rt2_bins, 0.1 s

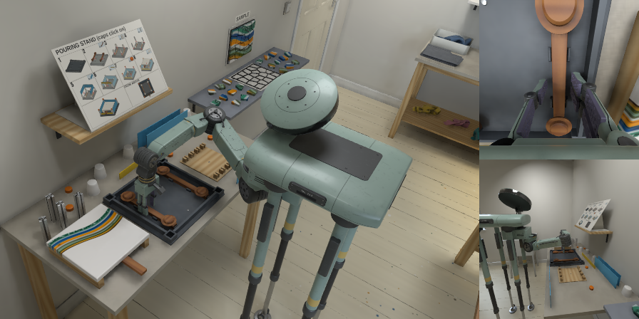R 587 212 862, 0 0 -100, 0 100 0, 42. Base. Camera -247 1093 2085, 36 -70 -62, -84 -53 11

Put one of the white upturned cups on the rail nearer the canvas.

0 131 129 136 129 124 128 118 128 128 128
